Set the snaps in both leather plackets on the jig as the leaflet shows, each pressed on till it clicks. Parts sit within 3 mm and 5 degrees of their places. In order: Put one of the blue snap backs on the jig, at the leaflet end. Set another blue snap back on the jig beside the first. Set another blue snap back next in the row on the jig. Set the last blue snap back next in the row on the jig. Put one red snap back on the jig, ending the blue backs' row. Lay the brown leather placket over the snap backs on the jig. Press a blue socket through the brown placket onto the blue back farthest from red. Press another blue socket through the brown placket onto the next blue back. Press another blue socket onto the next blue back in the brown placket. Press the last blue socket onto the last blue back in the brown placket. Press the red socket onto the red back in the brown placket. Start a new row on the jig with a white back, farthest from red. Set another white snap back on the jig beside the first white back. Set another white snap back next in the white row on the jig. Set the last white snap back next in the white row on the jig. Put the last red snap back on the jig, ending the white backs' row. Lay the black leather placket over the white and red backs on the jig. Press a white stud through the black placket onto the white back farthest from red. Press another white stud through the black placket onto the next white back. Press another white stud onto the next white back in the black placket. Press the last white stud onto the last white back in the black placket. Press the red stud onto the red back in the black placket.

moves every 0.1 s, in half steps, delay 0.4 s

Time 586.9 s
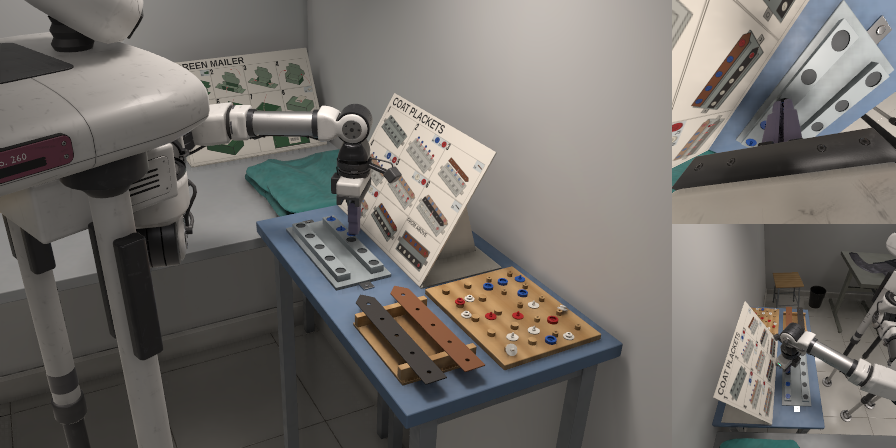C527 R510676580500600499476499403003e420621585

hold
R501506502
R501512502
R501514502
R500510500
R500508500
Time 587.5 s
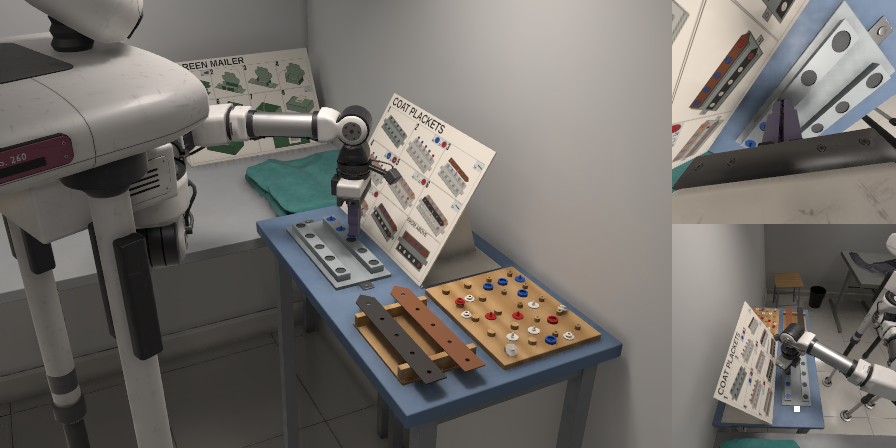C527 R510676579500600500476500403003e420621585

R499508498
R500510500
R500512500
hold
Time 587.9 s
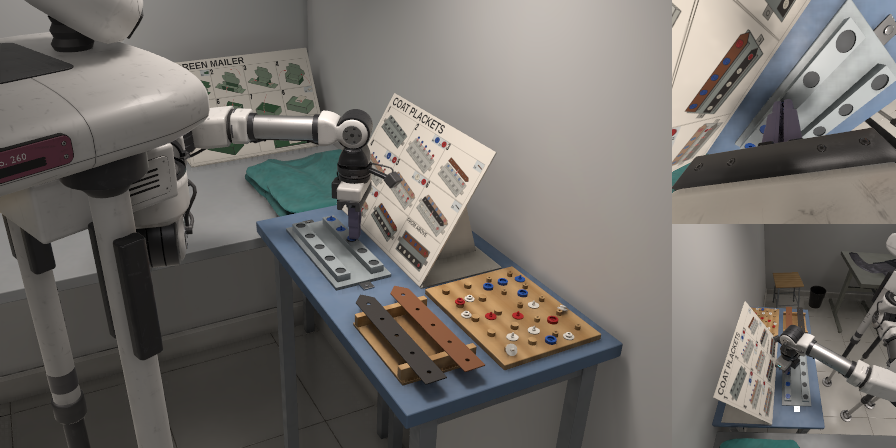C527 R510679580500600500476500403003e420622585

R500508500
hold
hold
R500504500
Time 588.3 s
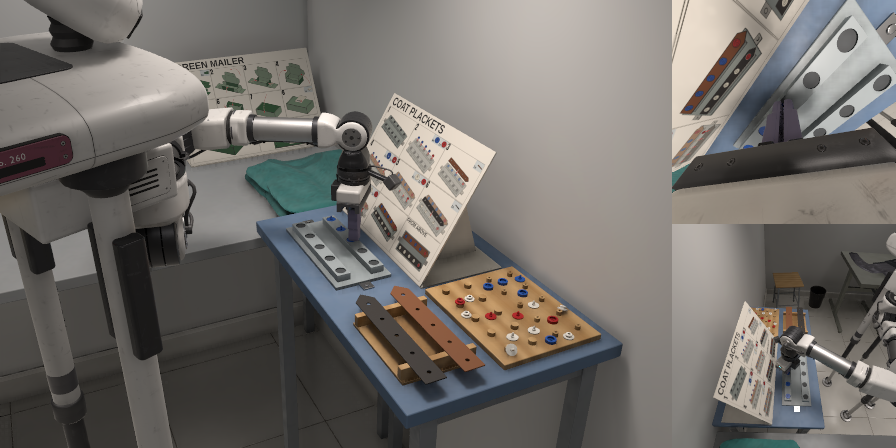C527 R510679580500600500476500403003e420622585

R500502500500500500510
R500500500
hold
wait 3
R500488500
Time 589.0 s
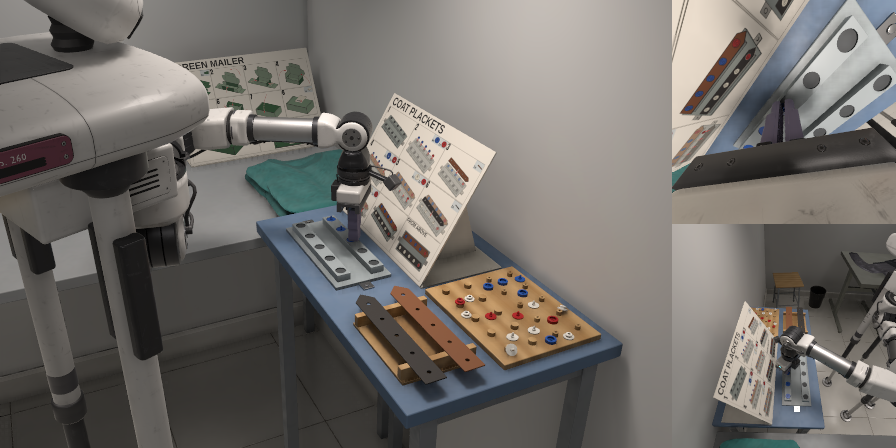C527 R510680580500600500476500403013e420622585

R503474498
R511458484502508499500
R523452466506518498500
R538462440511530498500
R552478422513540499500
R559492410514544500500
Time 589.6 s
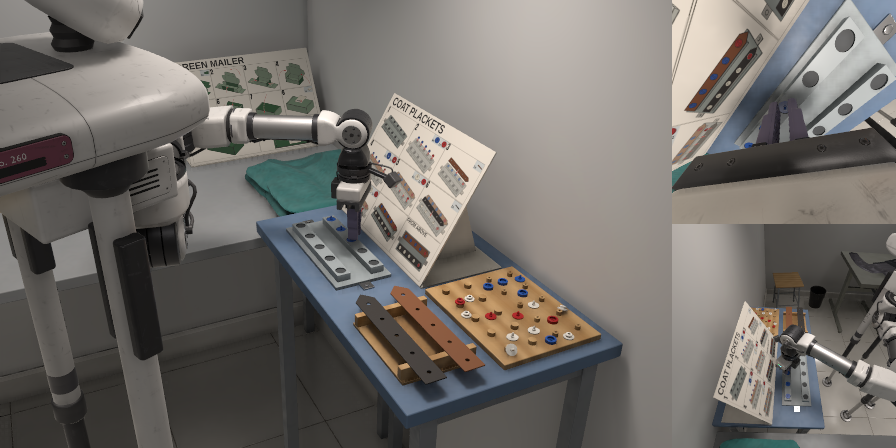C527 R510676579500600500476500403013e420620585

R561498409517546501500e588486494
R560502408515546502500
R560502408515546502500
R561500409517544504500
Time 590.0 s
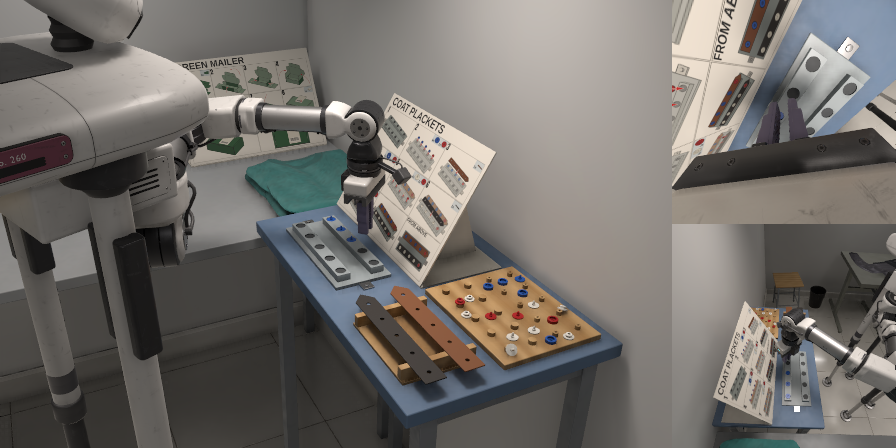C527 R519670567502600507455507411013e432615584

R563500413518546505500
R571500422519548507500
R582500436519550507500
R594500462520552509500
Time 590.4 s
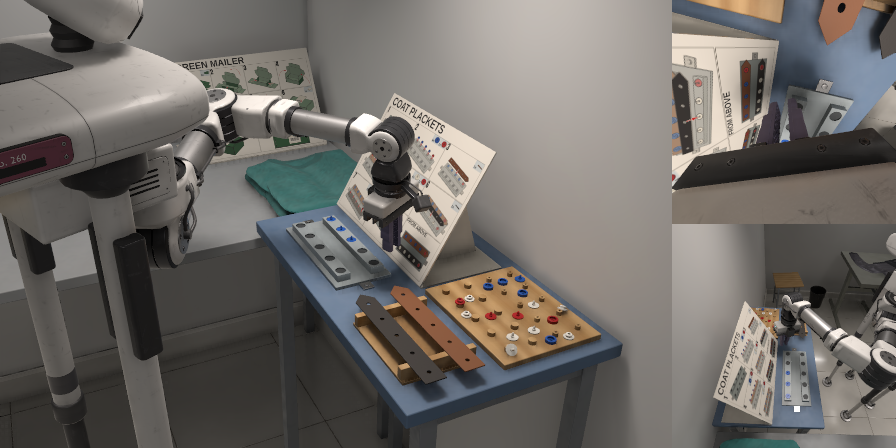C527 R531670549504598517429515431013e451611581

R603498487521550510500
R606498511521548510500
R606498525519544512500
R607500534519544512500
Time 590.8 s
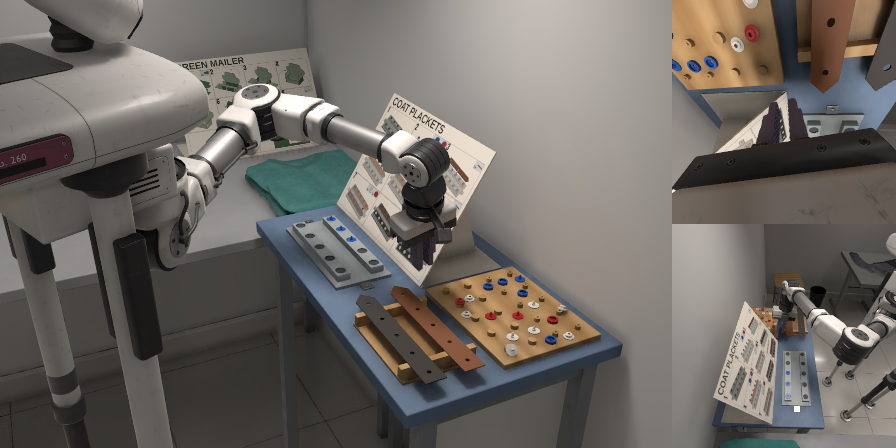C527 R546670534507596528410518460013e473608571

R606500537520542513500
R605508535520540513500
R596518531519538514500
R566532522513526509500
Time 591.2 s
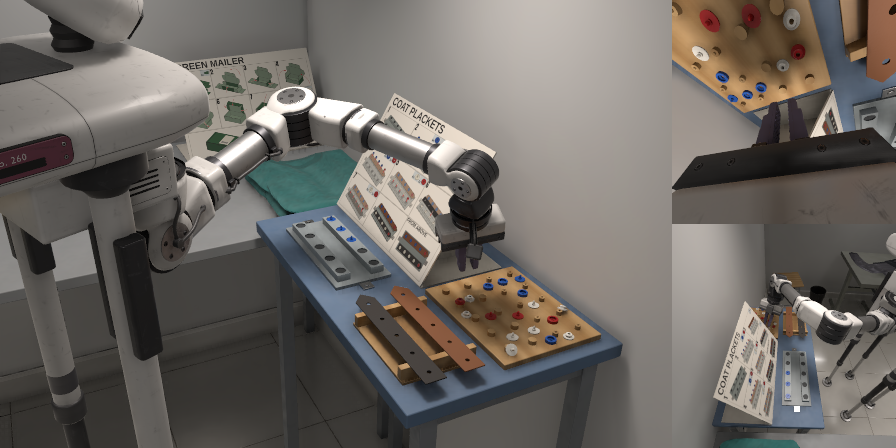C527 R566669536509592539401513493013e487608561

R532538513507512503500
R509532506
R500516504
R499508503500500500500
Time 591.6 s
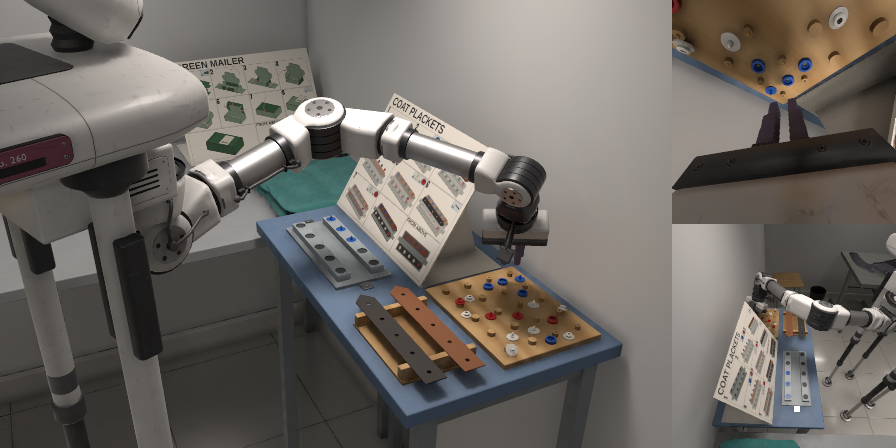C527 R586672542511587547402501521013e498611550

hold
hold
hold
hold
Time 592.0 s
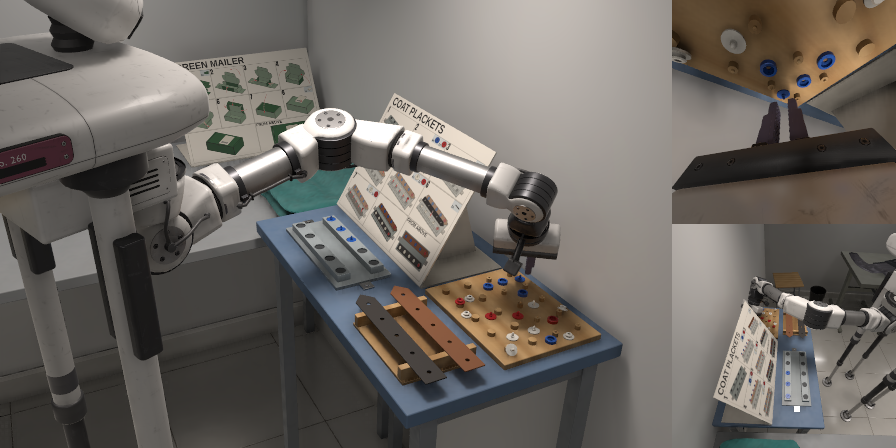C527 R588677543512587549403500524013e499613550

R501502502
R501506502
R502512506
R503516508
R503514508
R502510506
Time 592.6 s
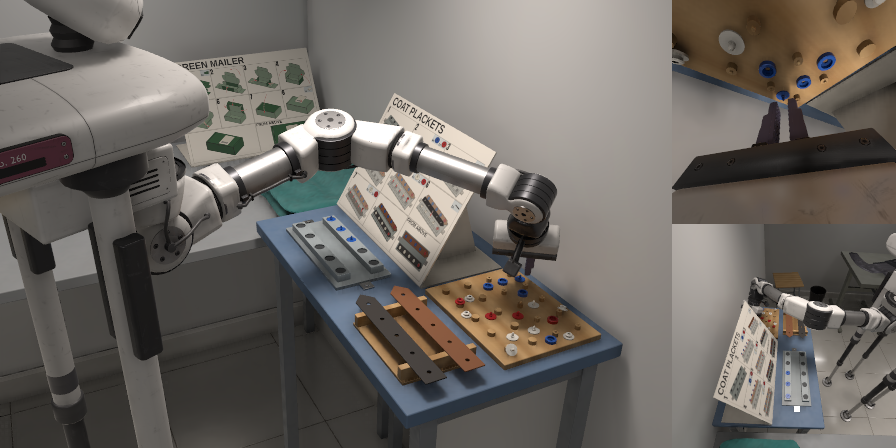C527 R588678543512587548403500524013e499614550

R500506504
hold
hold
R500500500500500500487
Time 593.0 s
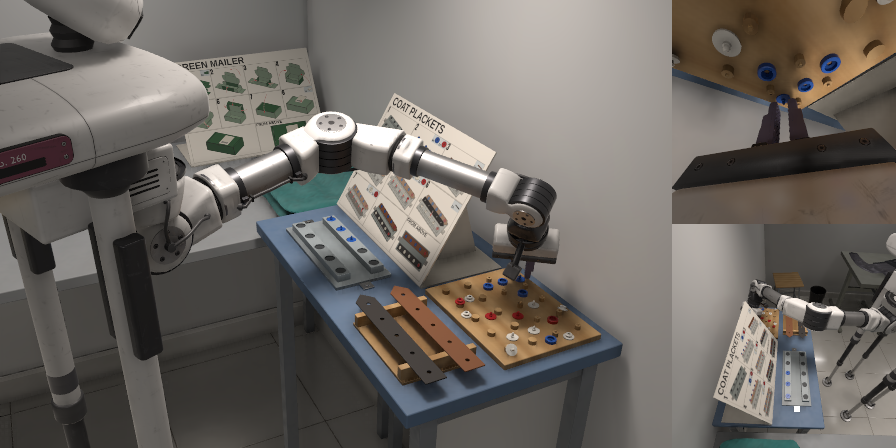C527 R589680544512587548403500524013e499615550

hold
hold
hold
hold
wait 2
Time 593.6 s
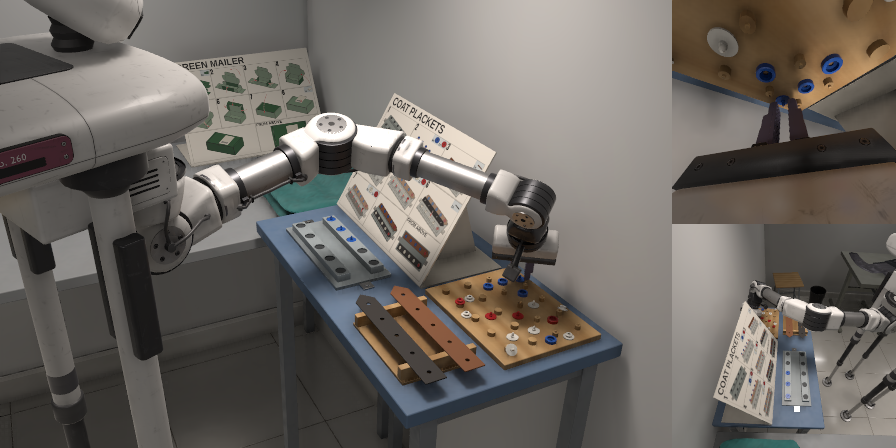C527 R589681545512587549403500524013e499615550

hold
R500488500
R497472499
R482450495500498500500
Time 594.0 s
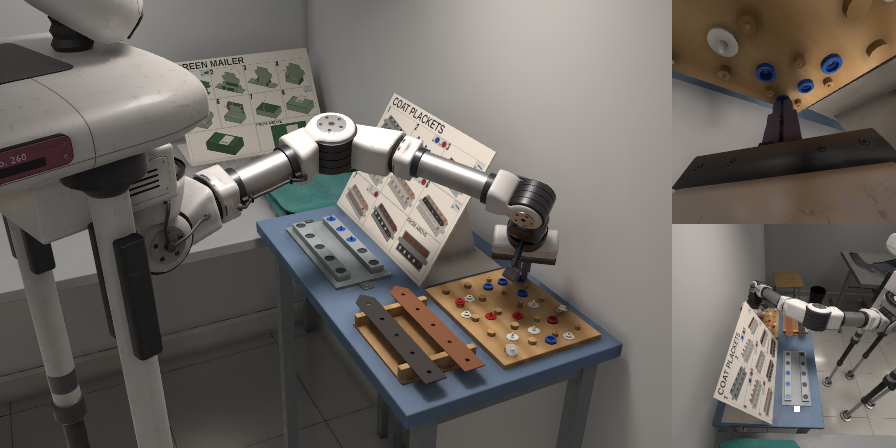C527 R589681545512587549403500524002e499615550

R458440489500496500500
R426450481498492501500
R400472476498488501500
R385492471499486503500e446478546
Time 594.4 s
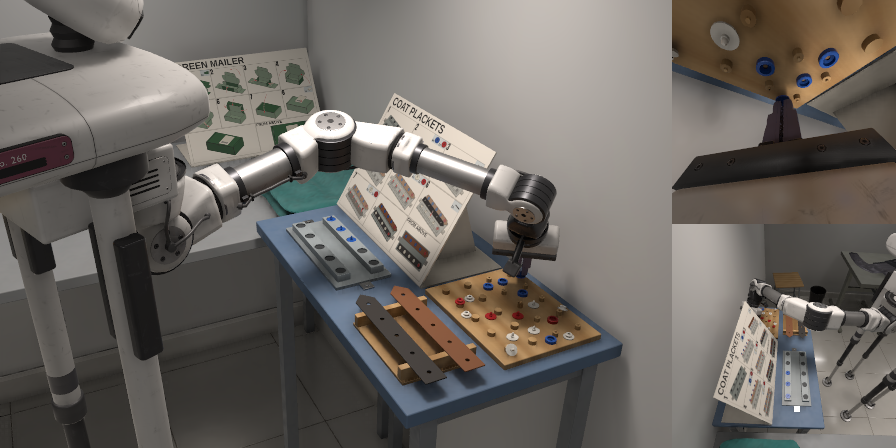C527 R588676544512587548403500523002e498612551

R382500471499486503500
R381502474498486504500
R379504482498486501500
R381504502498486501500
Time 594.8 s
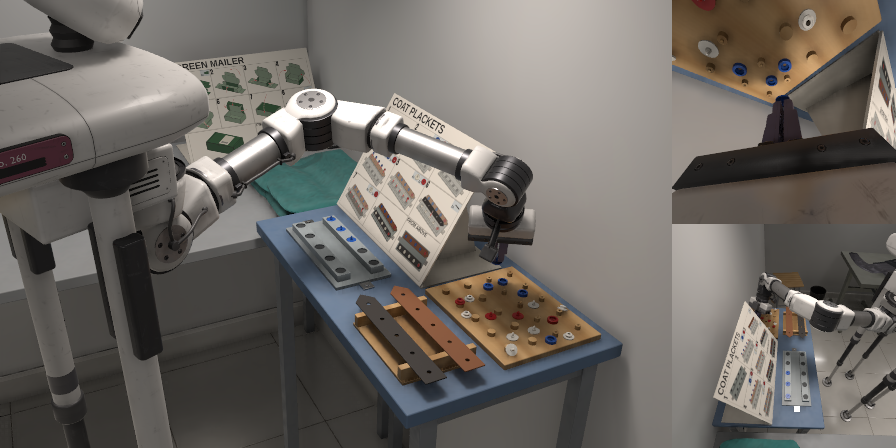C527 R570669540509587549401501517003e488605558

R387502527499484503500
R398502555499484503500
R411502576498484501500
R419502589498486501500e396500542
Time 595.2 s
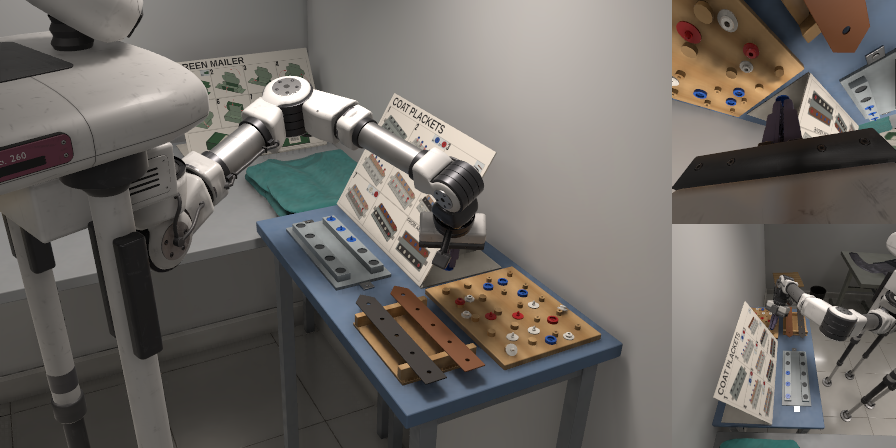C527 R550669536506587549400501510003e480603564

R424502593498486501500e395502536
R425506595501488502500e397500528
R432510591501488502500e402500522
R449522565501492502500e434512516
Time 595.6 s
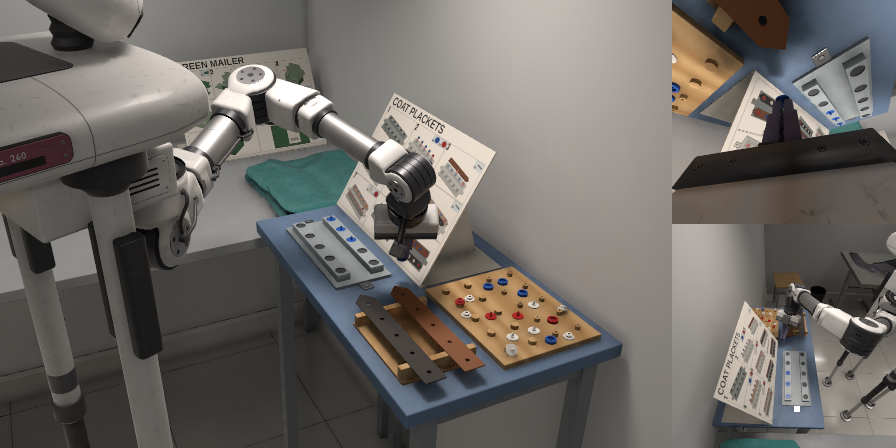C527 R529669550500588548400501498003e458600575

R471532537500494500500e466516510
R490528514
R498516504
hold
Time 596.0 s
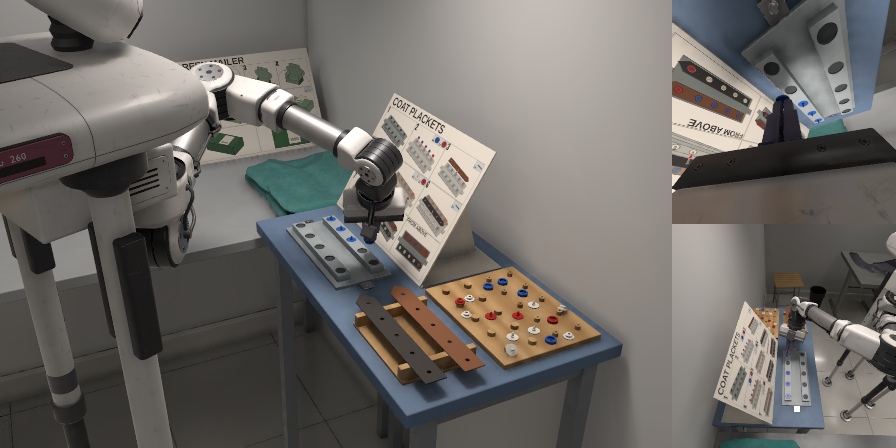C527 R516670566496588548400500491003e443600579

R500502500
hold
hold
hold
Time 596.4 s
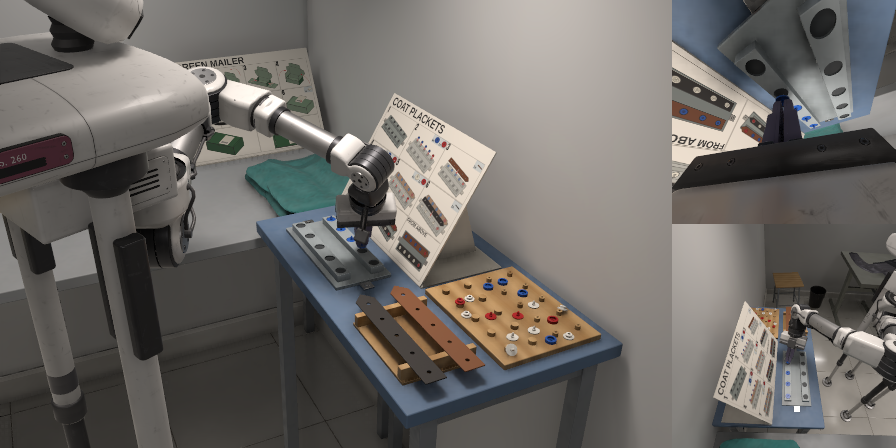C527 R514675569495588548401500489003e438602581

R503502501
R503504501
R503508501
R500510500
R500510500
R499510498
R500508500
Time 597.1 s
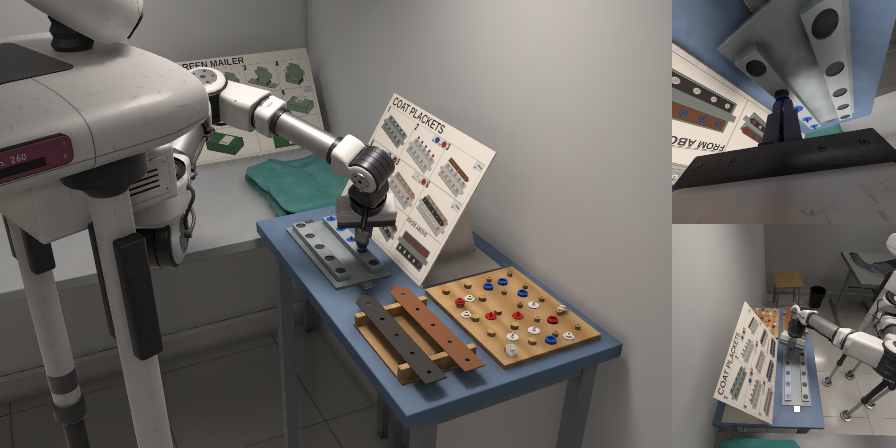C527 R514676569495587548401500489003e439603581

R500508500
R500508500
R500508500
R500508500
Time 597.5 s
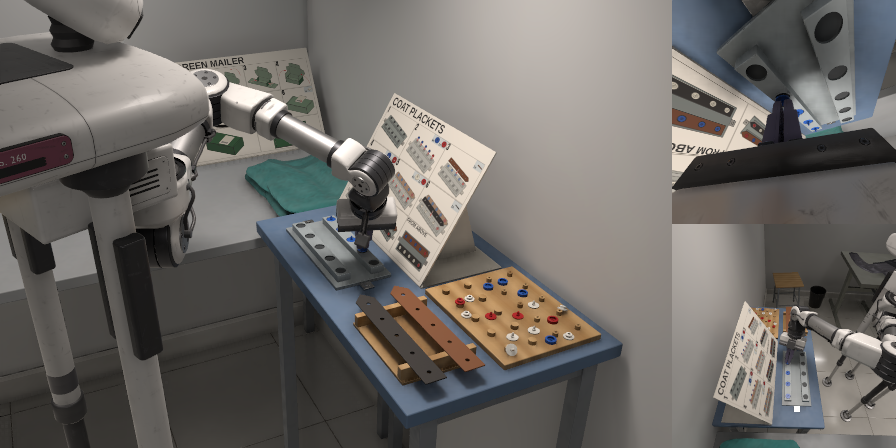C527 R514678569495587548401500490003e439604581

hold
hold
R500504500
R500502500500500500510
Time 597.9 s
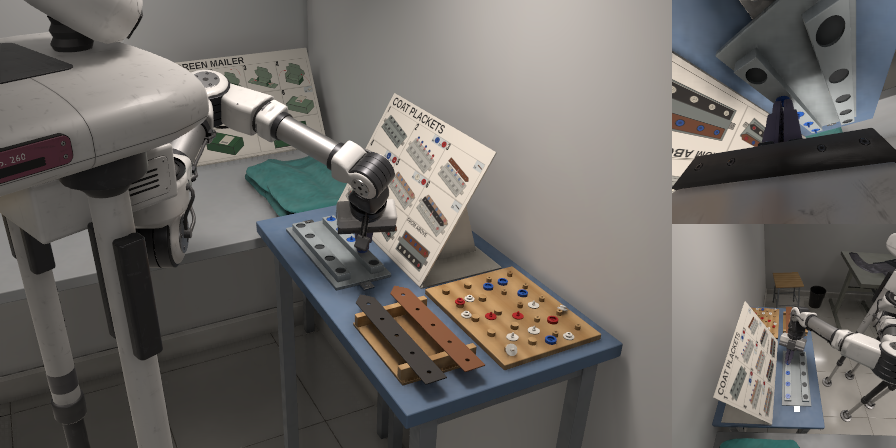C527 R514678569495587549401500489003e439604581

R500500500
hold
hold
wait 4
R500488500
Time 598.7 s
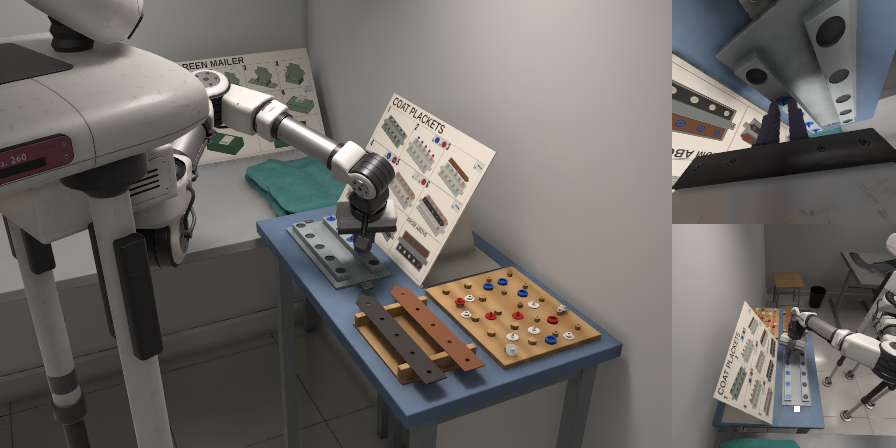C527 R514678569495587549401500489013e439604581

R501474497
R512458485497498499500
R523454469493496497500
R544462446488492496500
R555478427485490495500
R565490416484490494500
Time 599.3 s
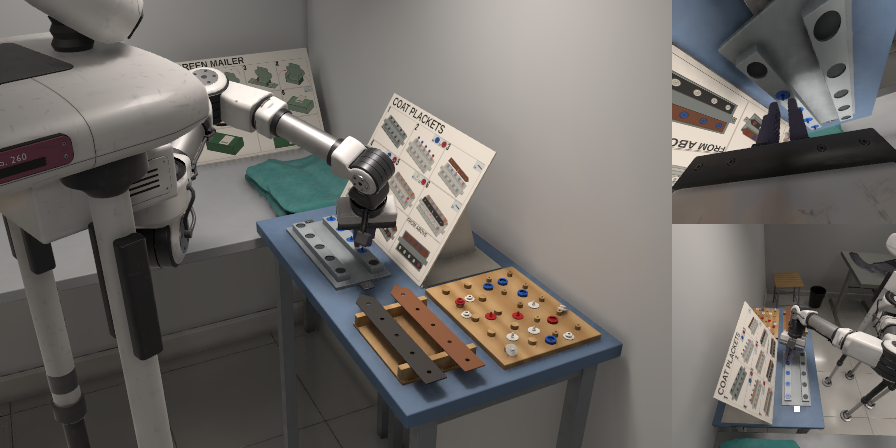C527 R515674568495588548401500489013e439602580

R566498413483490492500
R565500416481488493500
R568500417482488495500e578528481
R573498421482488495500e578526477
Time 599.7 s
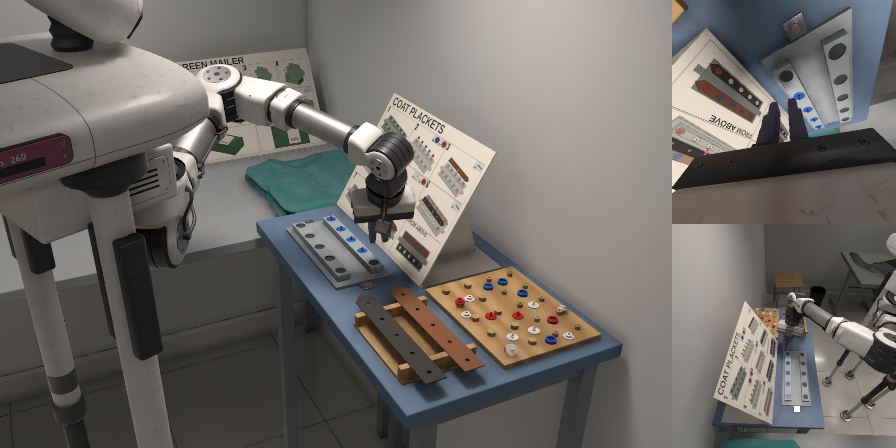C527 R525668555495592540401502483013e451601578

R578500425482488495500
R583500433482488495500
R588500441482488495500
R594498447481488493500
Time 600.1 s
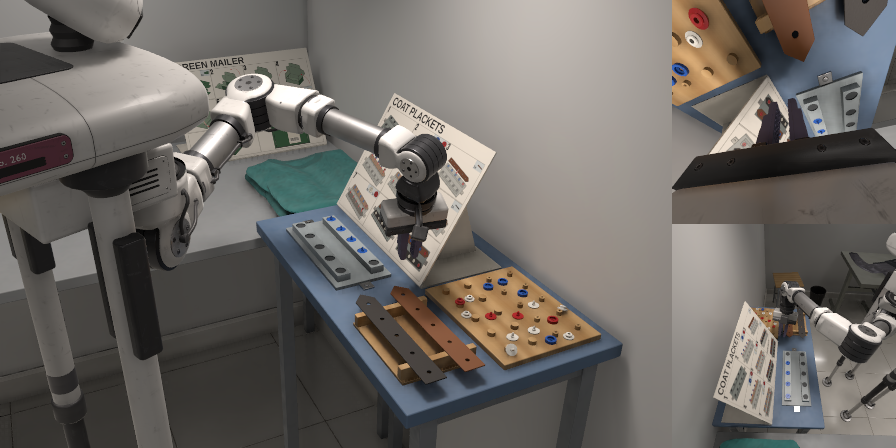C527 R538668538496596528403504475013e466606574

R596498450482488495500
R599500454482490495500
R597506455482490495500
R590522459483490496500
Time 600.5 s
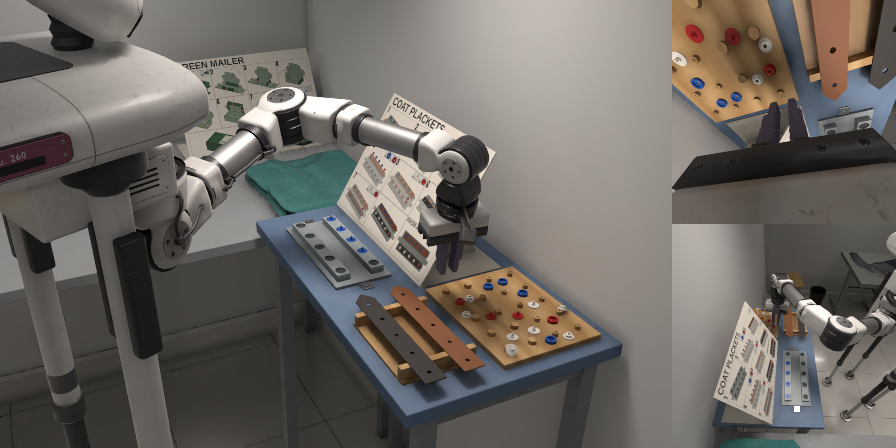C527 R556668526497599515406503466013e481610566

R577538465486490497500
R548548479
R519548493498498497500
R501532502
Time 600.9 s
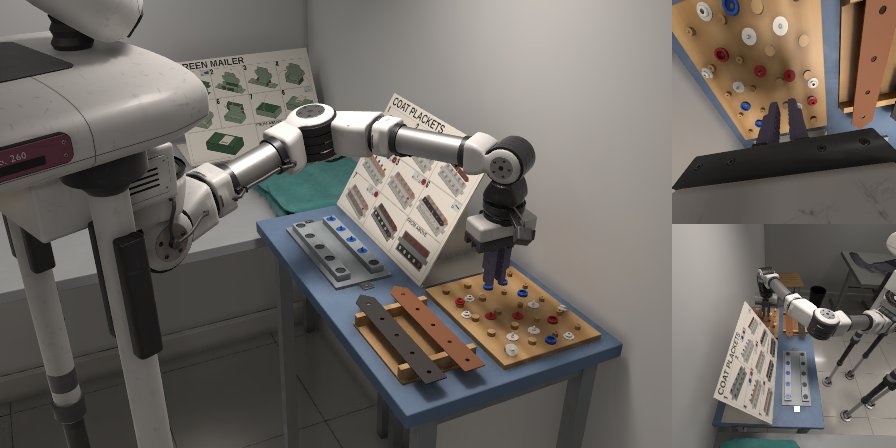C527 R572669518499600505409501459013e491613558

R499518503
hold
hold
R500500500
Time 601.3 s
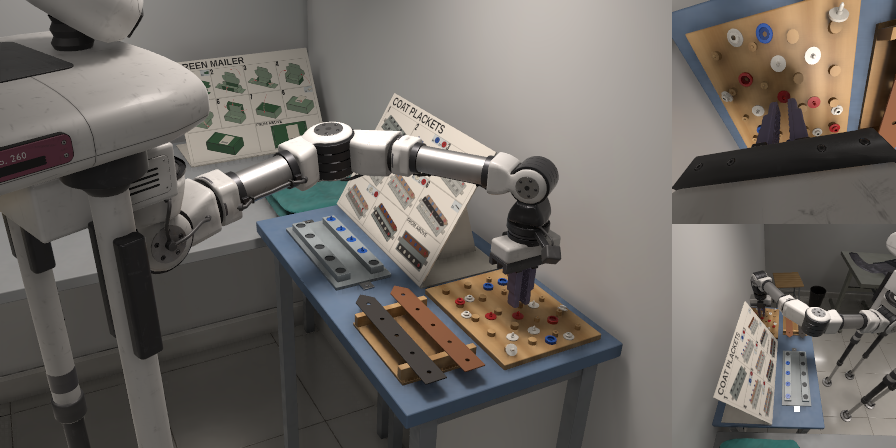C527 R580679514500600500410500456013e498620552

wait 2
R500504500
R500508500
R498510501
R500510500
R500508500
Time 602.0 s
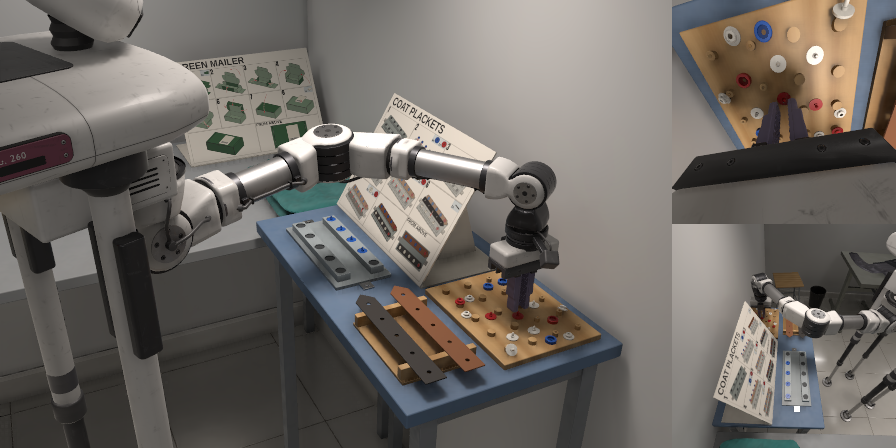C527 R580680514500600500410500456013e498621552

R500506500
hold
hold
R500500500500500500487
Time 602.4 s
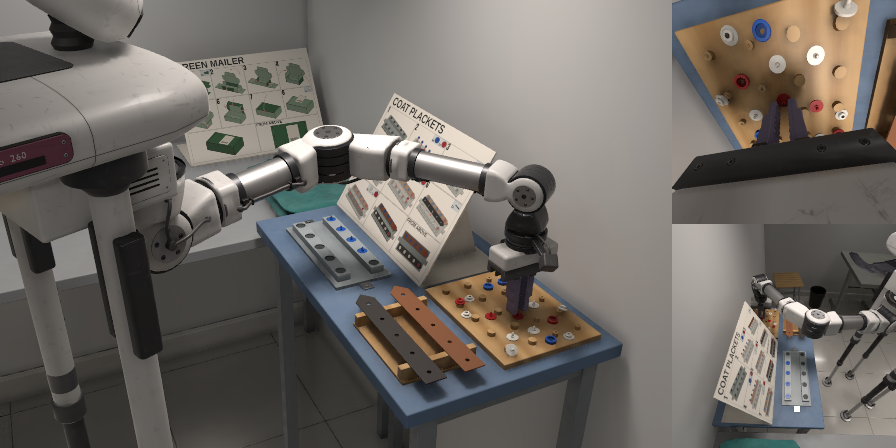C527 R580681514500600500410500456013e498621553

hold
hold
hold
hold
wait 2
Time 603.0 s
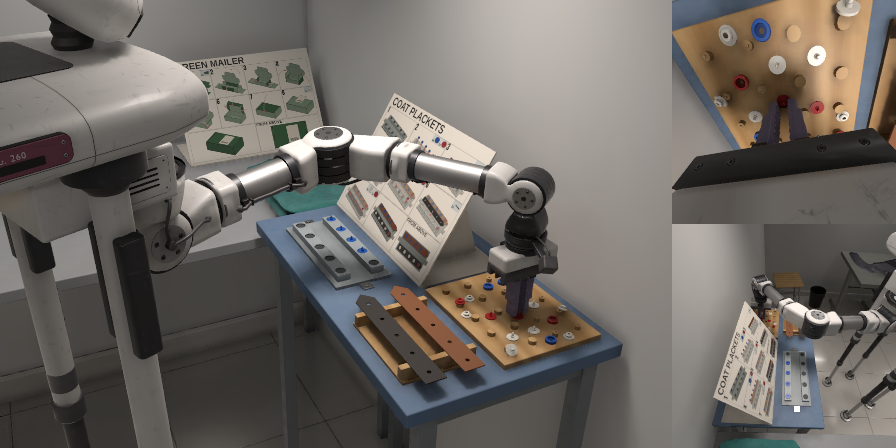C527 R580682514500600500410500456013e498622553

hold
R500488500
R498472501
R485452507500502500500
R467442516500506500500
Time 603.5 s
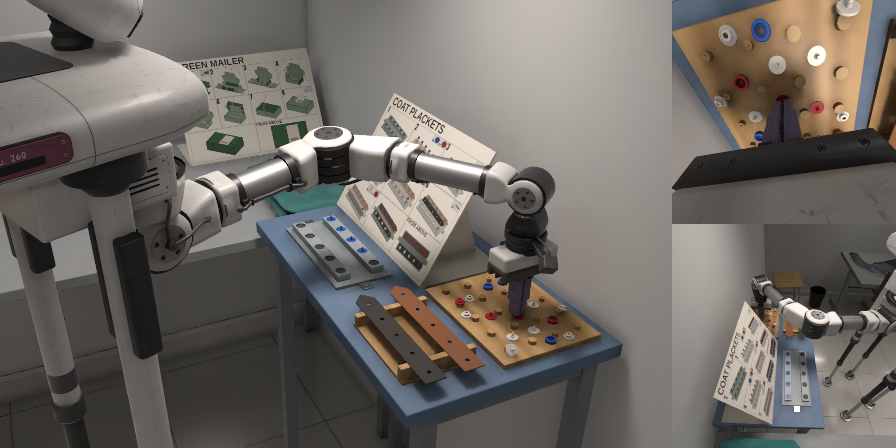C527 R580682514500600500410500456003e498622553

R438452533500510500500
R413472546498514501500
R398490553499516503500
R395498555499518503500
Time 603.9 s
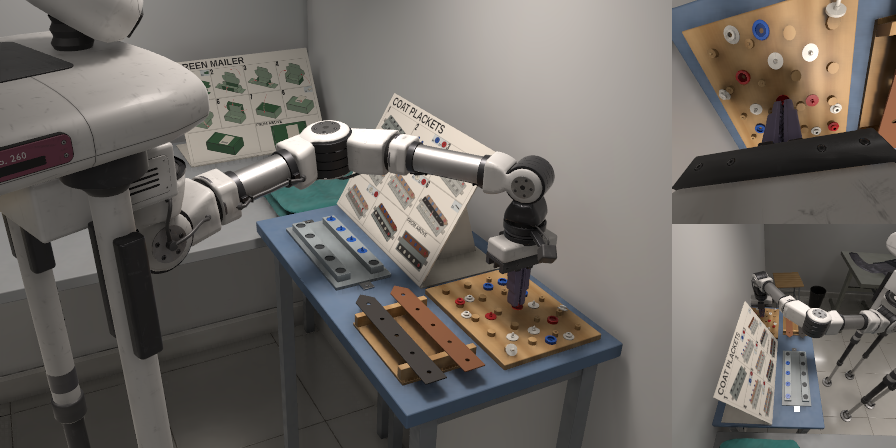C527 R578674516500600500409500458003e496618555

R395502555501518502500
R397502558501518502500e400508559
R400502563499516503500
R405502567498518501500
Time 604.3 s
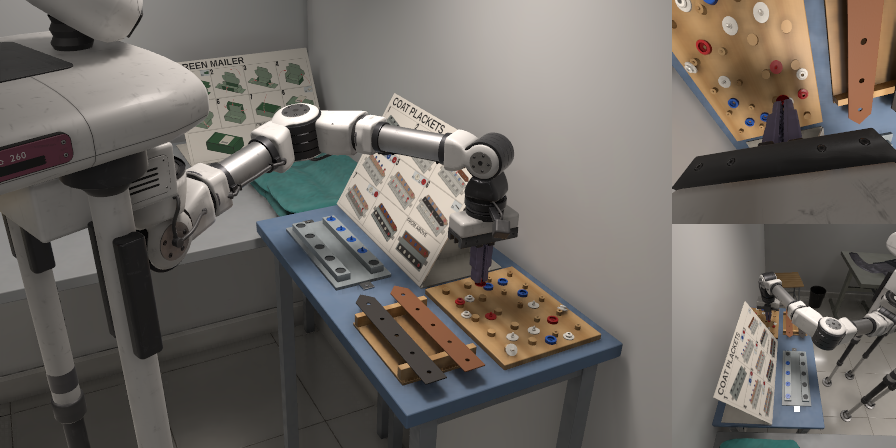C527 R559670525500600500405500467003e480615568

R410502574498518501500
R415502578500518500500
R419504582501516502500
R426512578501516502500
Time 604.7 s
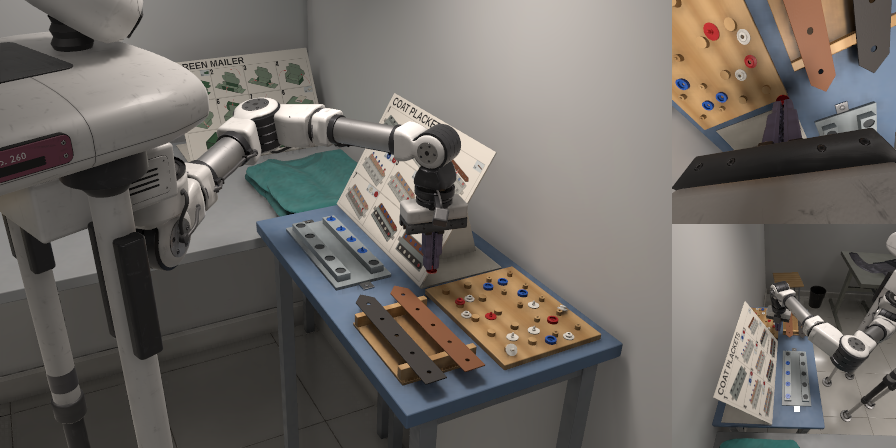C527 R540670538500600500402500479003e459616579

R447522558501512502500
R468532532
R489526512500502500500
R498516504
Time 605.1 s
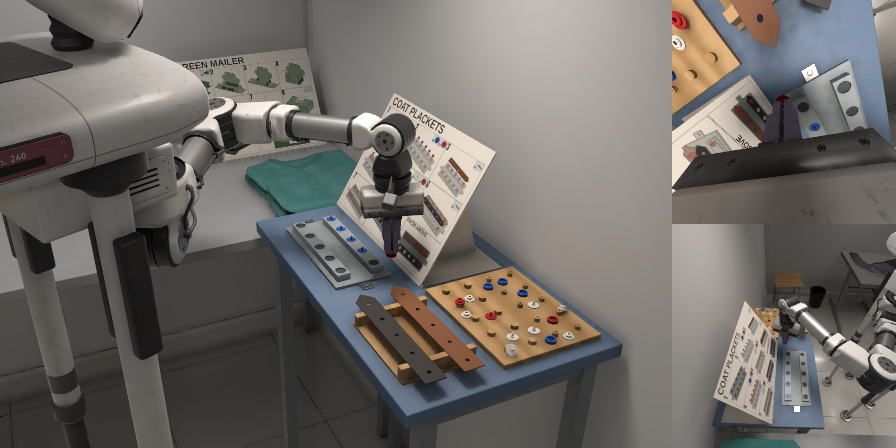C527 R523671553500600500400500491003e439618584

hold
hold
hold
hold
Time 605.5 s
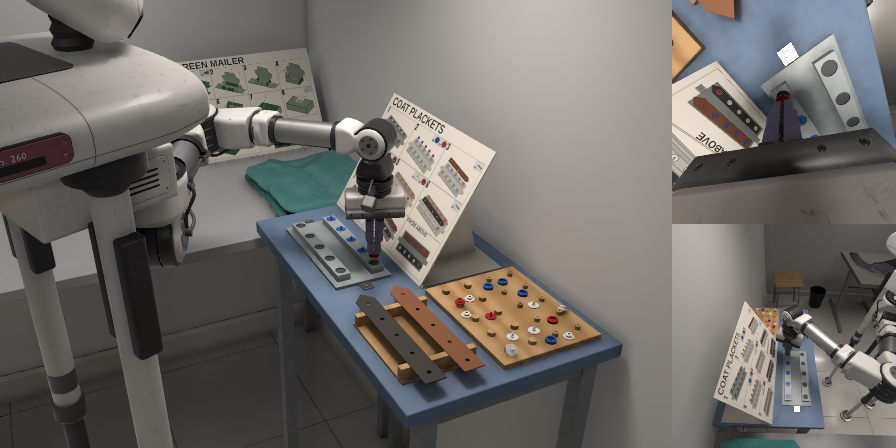C527 R519675558500600500400500494003e433621585

hold
R500508500
R499514498
R499514498
R500510500
R500508500
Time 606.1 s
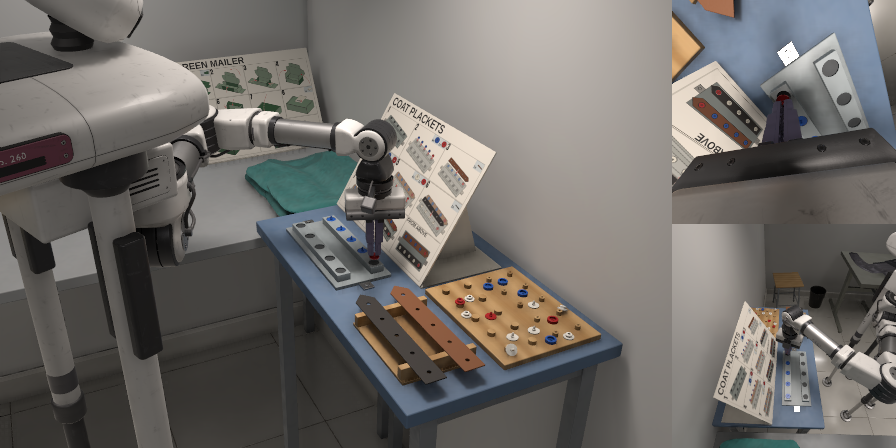C527 R519676558500600500400500494003e433621585

R500508500
R500508500
R500508500
hold
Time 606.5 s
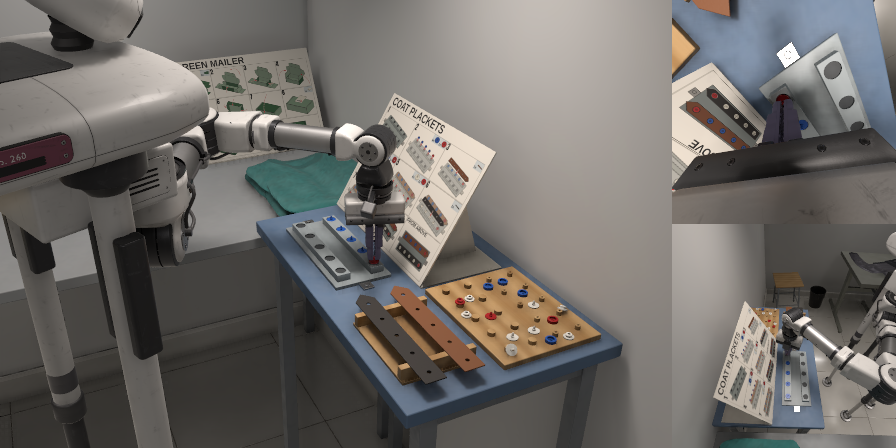C527 R519679558500600500400500494003e433623585

hold
R500504500
R500502500500500500510
hold
hold
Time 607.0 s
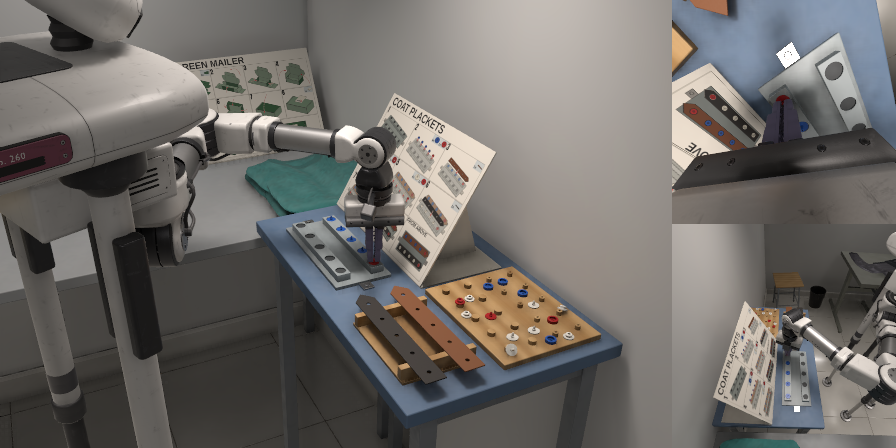C527 R519679558500600500400500494003e433623585

hold
hold
hold
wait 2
R500488500
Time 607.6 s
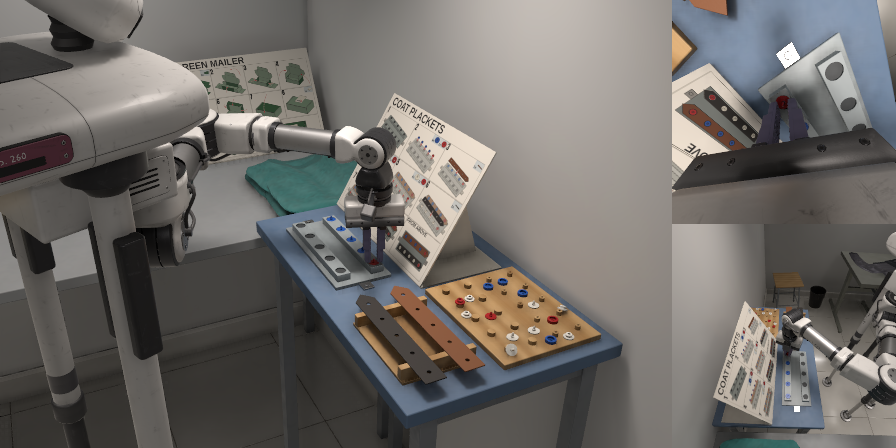C527 R519680558500600500400500494013e433623585

R501474497
R508458483500498500500
R515452464500494500500
R526462436501488502500
R534478412501484502535
R542492398498482501500
R543498397500480500500
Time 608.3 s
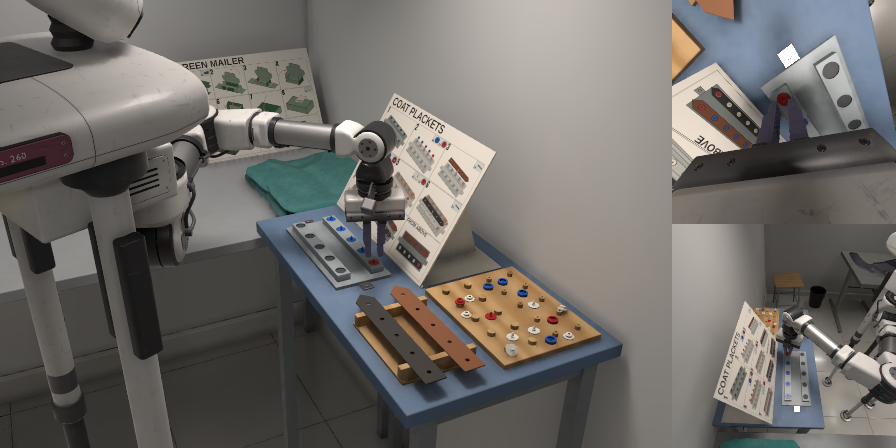C527 R520674556500600500400500493013e435619585

R542500398500480500500e587492476
R541500396500480500500e589496472
R542500398497482499500e587494466
R542500398498482501500e589492460
